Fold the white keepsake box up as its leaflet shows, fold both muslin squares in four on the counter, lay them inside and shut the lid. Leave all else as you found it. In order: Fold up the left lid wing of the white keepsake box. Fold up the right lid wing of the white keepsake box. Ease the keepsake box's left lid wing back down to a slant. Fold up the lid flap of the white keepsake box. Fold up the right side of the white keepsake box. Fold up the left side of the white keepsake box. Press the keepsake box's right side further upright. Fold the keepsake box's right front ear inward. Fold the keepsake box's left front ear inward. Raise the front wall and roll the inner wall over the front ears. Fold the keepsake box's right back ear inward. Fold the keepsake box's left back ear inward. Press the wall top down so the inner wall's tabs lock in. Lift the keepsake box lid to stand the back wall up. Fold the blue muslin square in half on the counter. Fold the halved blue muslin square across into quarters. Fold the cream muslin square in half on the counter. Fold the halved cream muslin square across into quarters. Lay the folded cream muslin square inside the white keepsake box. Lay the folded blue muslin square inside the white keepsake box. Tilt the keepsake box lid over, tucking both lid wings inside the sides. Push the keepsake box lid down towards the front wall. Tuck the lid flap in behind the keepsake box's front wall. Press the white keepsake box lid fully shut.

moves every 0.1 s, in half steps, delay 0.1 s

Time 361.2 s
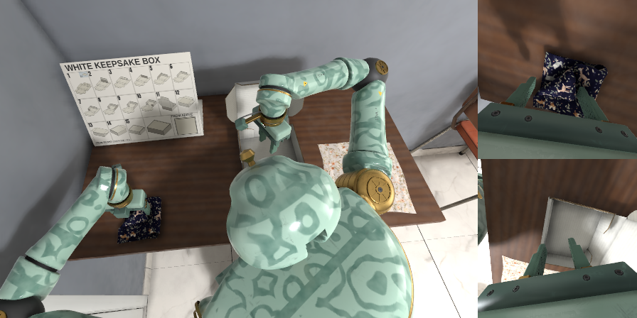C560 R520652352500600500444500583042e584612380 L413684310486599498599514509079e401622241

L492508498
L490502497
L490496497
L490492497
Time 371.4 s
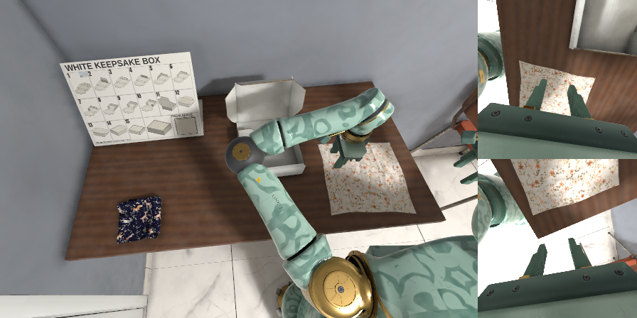C560 R653654328500600500508500600042e721612309 L570656342500600500498500600040e502619323

R472540524500494500500 L514540503
R469544527500494500500 L516544504
R467542526502494501500 L516544504
R467542526502494501500 L514544503
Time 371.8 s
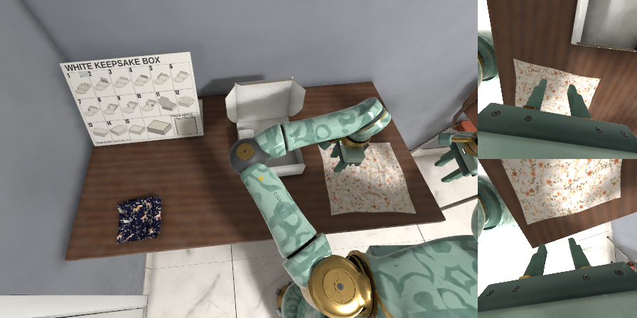C560 R647662334501600499504501600042e716616315 L573665343500600500498500600040e504624325

R469544527502494501500 L514544503501498498500
R469544527502494501500 L514544503
R470544525500494500500 L514544503
R473546522 L513544502
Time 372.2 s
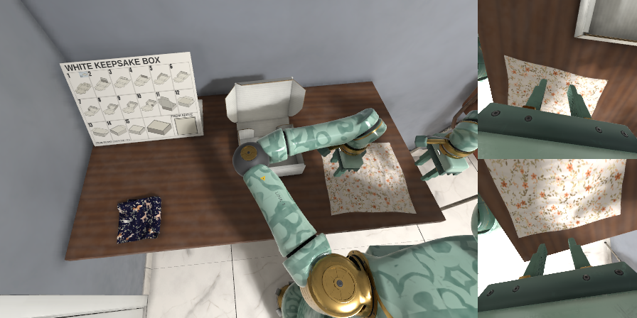C560 R640672340500600500499500600042e710620321 L576675344500600500497500600040e506630326

R475550519502496501500 L511544501
R479552516 L509544500
R482552513 L506544501
R487544509 L504536500
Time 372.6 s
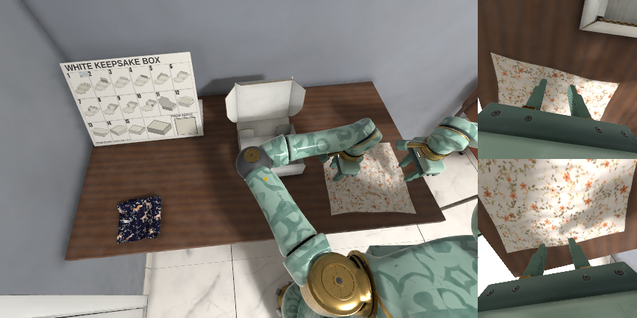C560 R635682344501600500497500600042e705625326 L578684344500600500497500600040e508636327

R490532506 L503526499
R495516502 L501512498
hold
L501498498
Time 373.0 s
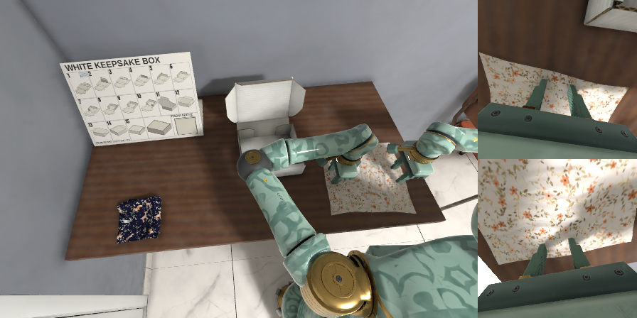C560 R633688345500600500497500600042e703630327 L578689344500600500497500600040e508640327

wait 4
R503498499
hold
hold
hold
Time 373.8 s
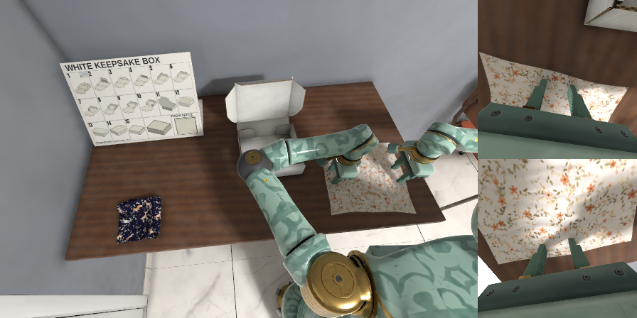C560 R634688345500600500497500600042e703630327 L578689344500600500497500600040e508640327

R498500499 L500500500
R498502499 L500502500
R501504498 L500504500
R501504498 L499504497
R501504498 L499504497
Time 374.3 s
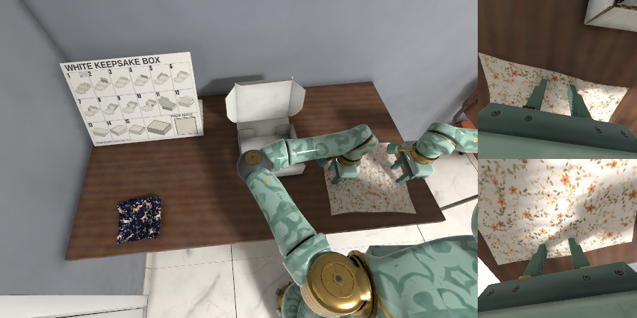C560 R633689345500600500497500600042e703630327 L578690344500600500497500600040e508640327

R498504499 L500506500
R500504500 L500506500
R500506500500500500497 L500506500
R500506500500500500496
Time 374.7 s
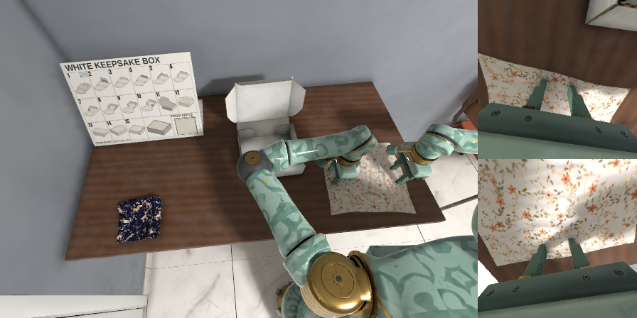C560 R633690345500600500497500600042e703630327 L578690344500600500497500600040e508641327

hold
R500504500500500500497 L500506500500500500495
L500504500
hold
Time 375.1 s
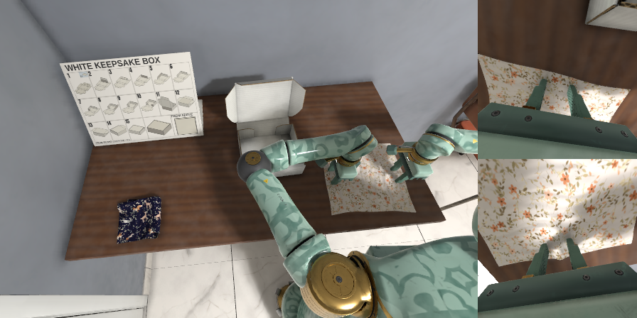C560 R633690345500600500497500600035e703630327 L578690344500600500497500600037e508641327

hold
R500504500499500502496 L500504500500500500495
hold
R501504498500500500497
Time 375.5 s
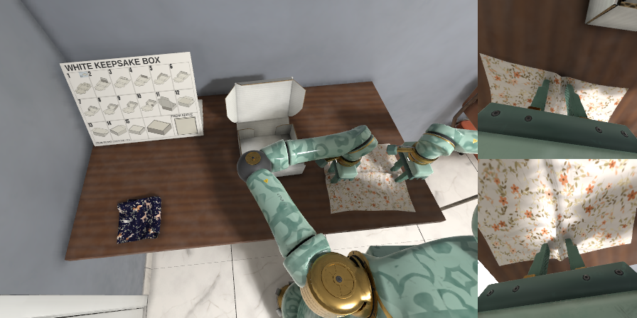C560 R633690345500600500497500600031e703631327 L578690344500600500497500600031e508641327

R501504498500500500490
R501504498500500500497 L501506498500500500496
R500504500500500500505
L500504500
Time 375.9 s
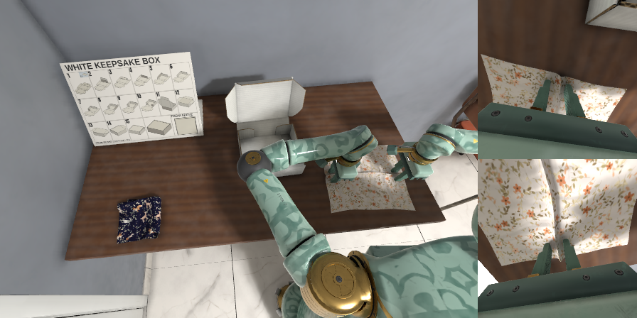C560 R633690345500600500497500600026e703631327 L578690344500600500497500600027e508641327

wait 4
L501506498
hold
hold
L500504500
hold
hold
hold
L501506498
hold
R500506500
L500504500
R500504500
hold
L501506498
hold
hold
L500504500
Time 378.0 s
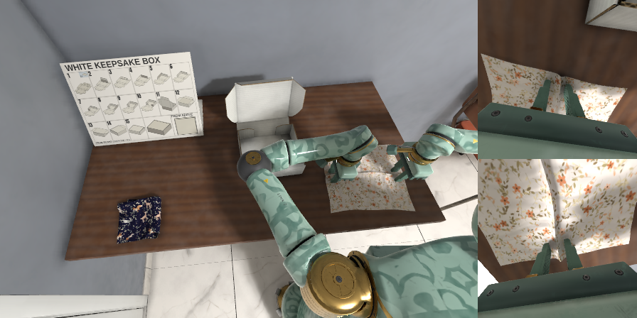C560 R633690345500600500497500600026e703631327 L578690344500600500497500600027e508640327

hold
hold
L501506498
hold
R500506500
hold
R500504500 L500504500
hold
L500506500
hold
hold
hold
R500506500 L501504498
hold
hold
R500504500 L500506500
hold
hold
L500504500
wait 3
L500506500
R500506500
hold
R500504500 L500504500
R500504500500500500495 L500504500500500500495
hold
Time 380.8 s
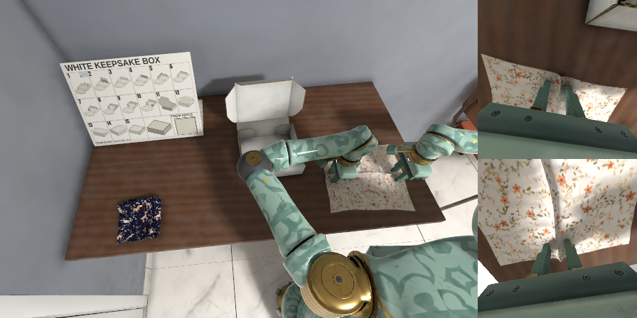C560 R633690345500600500497500600026e703631327 L578690344500600500497500600027e508641327

L501506498
hold
R500506500500500500496 L501504498500500500495
hold
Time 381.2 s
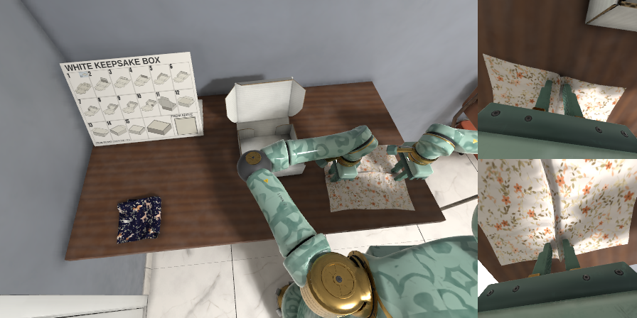C560 R633690345500600500497500600018e703631327 L578690344500600500497500600017e508640327

hold
R500504500 L500506500
R500504500500500500495 L500506500498500499496
L500504500
hold
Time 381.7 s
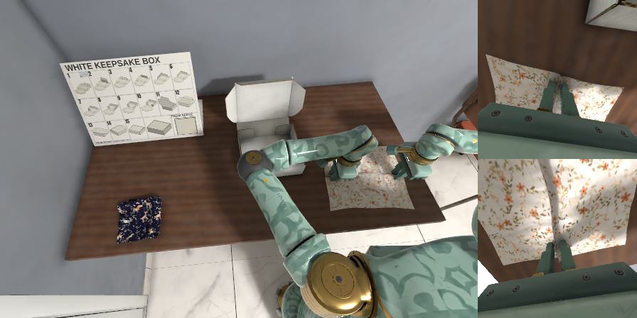C560 R633690345500600500497500600013e703631327 L578690344500600500497500600013e508641327

hold
R501504498500500500496 L498506499500500500496
hold
hold
R500506500
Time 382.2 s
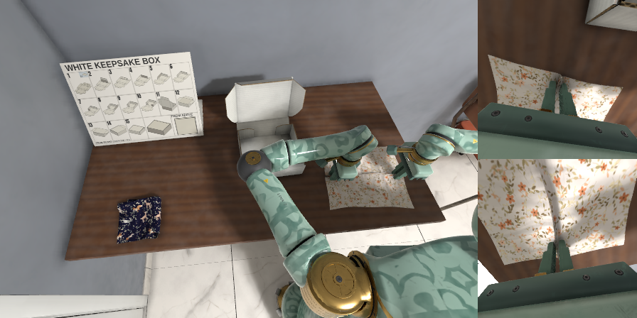C560 R633690345500600501497499600008e703630327 L578690344500600500497500600009e508641327

R500506500498500499495 L501504498500500500495
hold
R503504499
hold
L499506497
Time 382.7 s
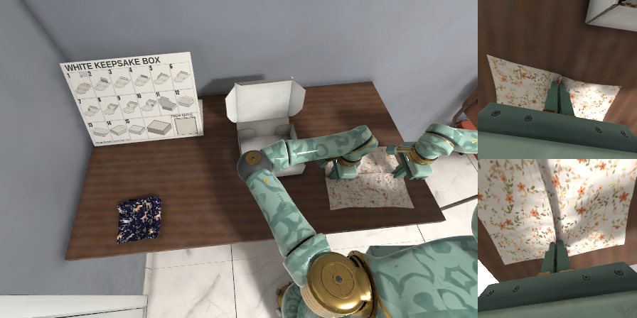C560 R633690345500600500497500600002e703630327 L578690344500600501497499600002e508641327

R500504500500500500490
hold
L500504500
hold
hold
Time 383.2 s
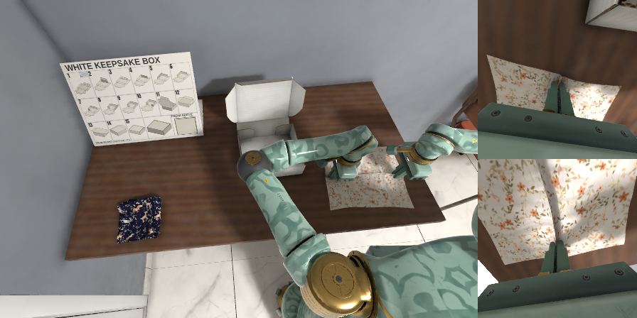C560 R633690345500600500497500600002e703630327 L578690344500600501497499600002e508641327

hold
L501506498
R500506500
hold
L498504499
R500504500
hold
L501506498
hold
L501504498
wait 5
L500506500
hold
hold
L501504498
R500506500
hold
R500504500
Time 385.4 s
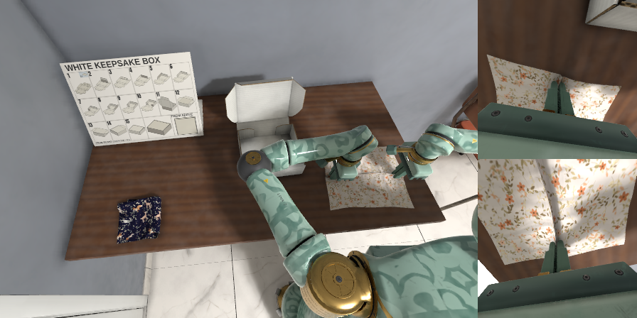C560 R633690345501600500497500600002e703630327 L578690344500600500497500600002e508641327

L500506500
hold
hold
L501504498
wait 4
L500506500
hold
hold
L501504498
hold
hold
hold
L500506500
hold
hold
L501504498
R500506500
hold
R500504500 L498506499
hold
hold
R500496500 L501498498
R502486501 L501488498
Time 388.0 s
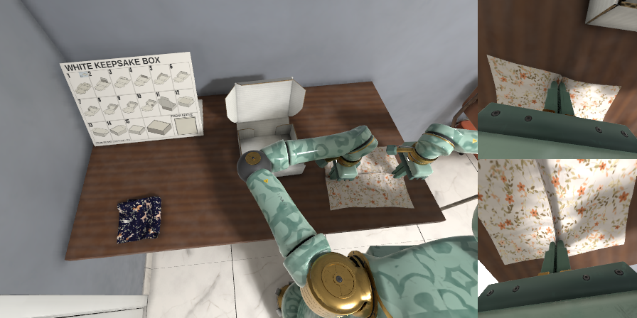C560 R633690345500600500497500600002e703630327 L578690344500600501497499600002e508641327

R502472501 L500474500
R502462501 L502462501
R501460503 L501460503
R499460506 L500460504
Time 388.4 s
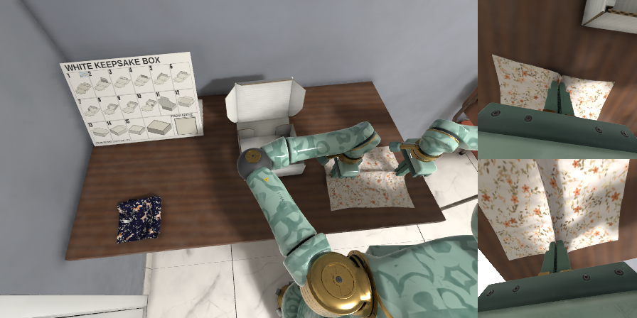C560 R634685345500600500497500600002e703627327 L579686344500600500497500600002e508638327

R498460508 L500460509
R500460509 L500460509
R501462512 L499462511
R500464513 L500464513
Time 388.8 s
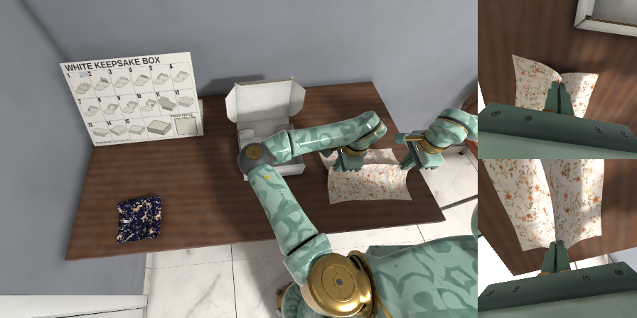C560 R633676347500600500497500600002e702622327 L579677346500600500497500600002e509632328

R499466515 L499466515
R499468520 L499468520
R499468524 L499470524
R500472527 L500472527
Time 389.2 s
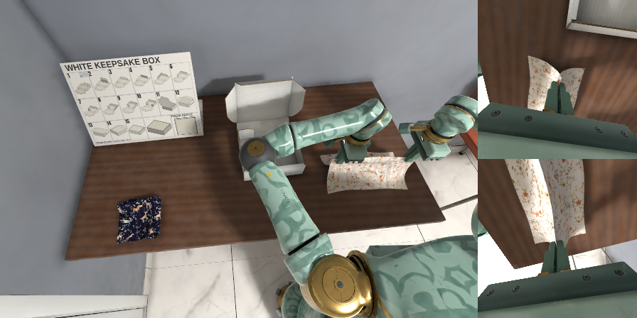C560 R633669351500600500497500600002e701618327 L578670350500600500497500600002e510627328

R500472527 L500472527
R499474529 L499472529
R498474530 L498474530
R500476531 L498476530
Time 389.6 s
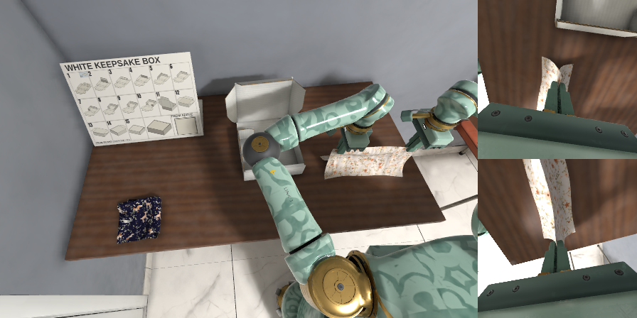C560 R633663357500600499497501600002e699614327 L578664356500600500497500600002e512623329

R500480531502500501500 L500478531502500501500
R499482533 L499482533
R498486535503500499500 L498488535
R499492538504500500500 L499492538504500500500
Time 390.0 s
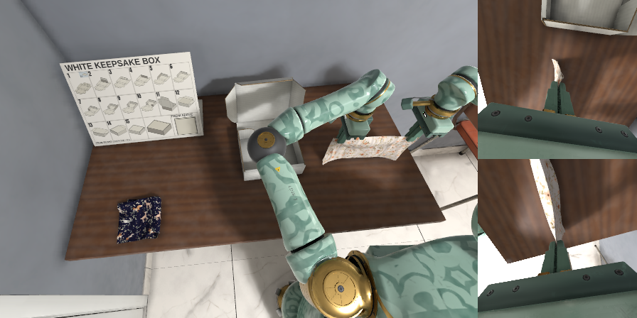C560 R633659364500600500497500600002e695611328 L578660363500600500497500600002e515619330

R498496539504500500500 L501494538
R500496540504500500500 L500494540504500500500
R500496540 L498496539
R498496539504500500500 L498498539504500500500
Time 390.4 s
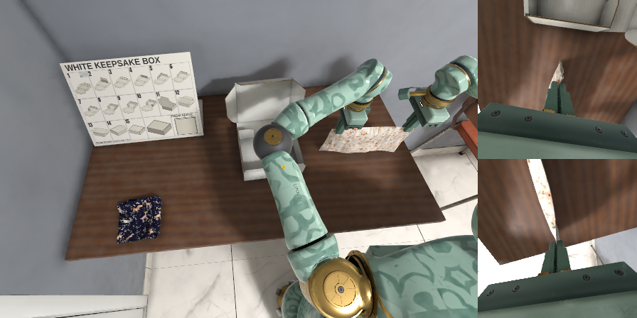C560 R633658372500600502497498600002e691610330 L578658371500600502497498600002e519617331

R498498539 L500498540
R499498538504500500500 L499496538504500500500
R500498531 L498496530
R500496522 L500498522
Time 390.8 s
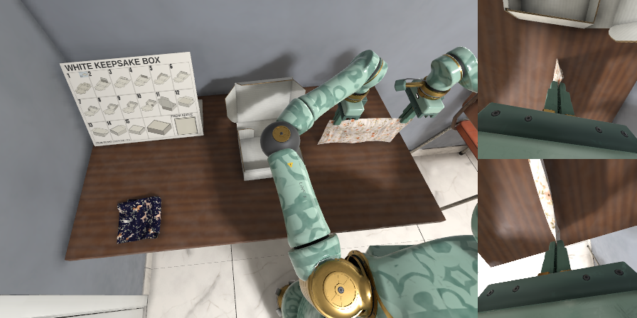C560 R633657381500600504497496600002e686610331 L578658380500600504497496600002e523616332

R499498511503500499500 L501498512
R499498502
L498498499
L498498499502500501500
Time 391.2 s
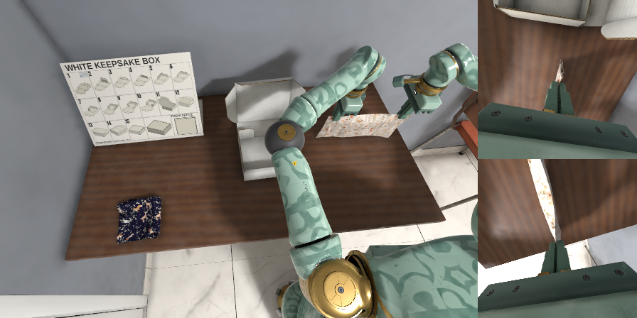C560 R632657384500600505497495600002e684610332 L578658383500600505497495600002e525616332

hold
hold
hold
hold
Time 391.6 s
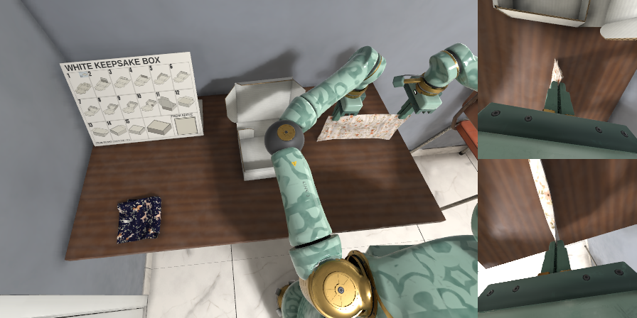C560 R632657384500600505497495600002e685610332 L578658383500600505497495600002e525616332

hold
hold
hold
hold
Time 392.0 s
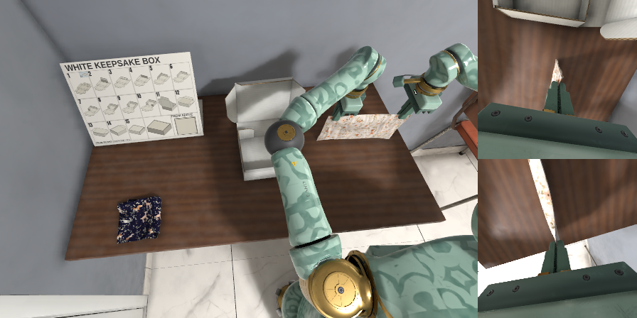C560 R632657384500600505497495600002e685610332 L578658383500600505497495600002e525616332

hold
hold
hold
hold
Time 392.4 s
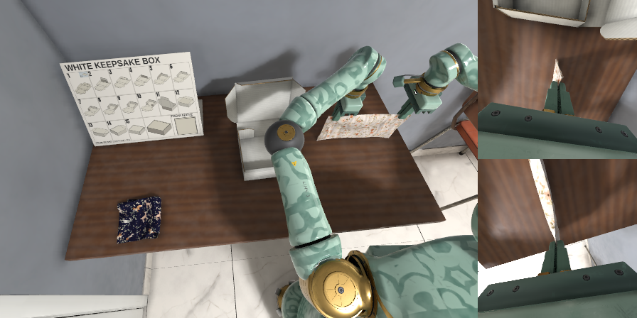C560 R632657384500600505497495600002e685610332 L578658383500600505497495600002e525616332

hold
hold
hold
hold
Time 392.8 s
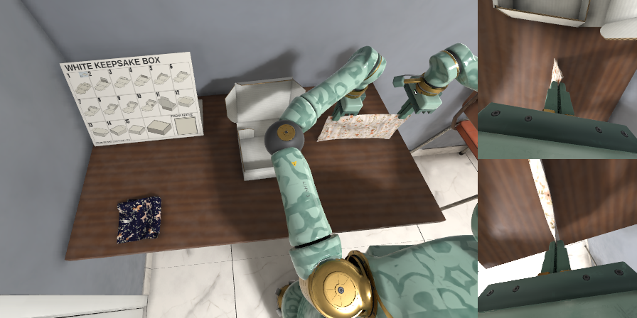C560 R632657384500600505497495600002e685610332 L578658383500600505497495600002e525616332

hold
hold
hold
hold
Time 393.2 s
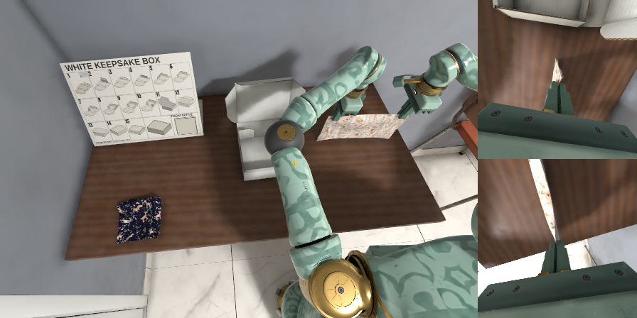C560 R632657384500600505497495600002e685610332 L578658383500600505497495600002e525616332

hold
L501500498
R500504496502500501500 L501504494503500499500
R500508491504500502500 L501508489504500500500
R501514485506500501500 L501512485507500499500
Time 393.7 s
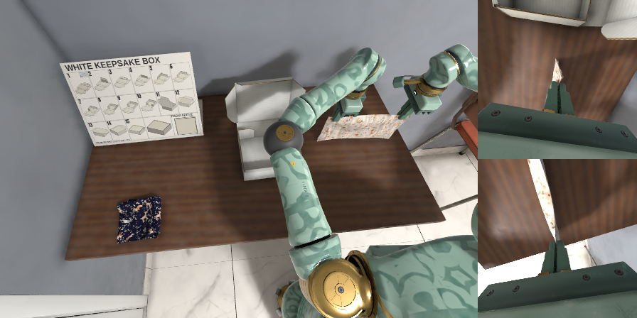C560 R633658383500600506497494600002e685610332 L578659382500600506498494600002e524617332

R501518480509500500500 L500516482507500499500
R500520478509500500500 L499520479509500500500
R502518479509500500500 L500520478509500500500
R502518479506500501500 L500518478509500500500
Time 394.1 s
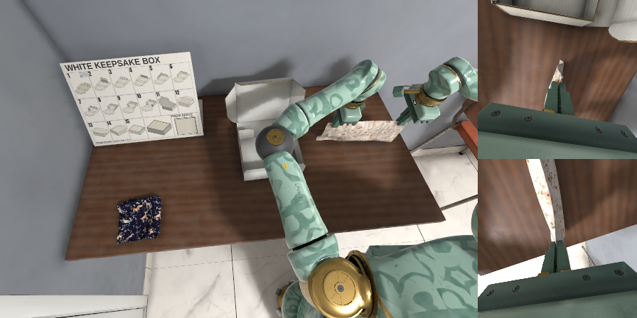C560 R633662380500599512497488599002e690613331 L578663379500599512497488599002e520620331

R502518479508500502500 L500520478509500500500
R500520478509500500500 L500520478509500500500
R500518478509500500500 L500518478507500499500
R500518478509500500500 L500518478506500501500
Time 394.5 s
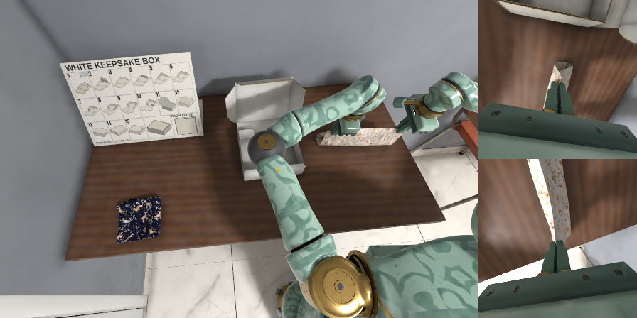C560 R633666375500598518497482598002e695615329 L578667374500598519497481598002e515623330

R500518478509500500500 L500518478508500502500
R501518476506500501500 L501518476509500500500
R501516476508500502500 L501518476509500500500
R501516476509500500500 L500516478509500500500
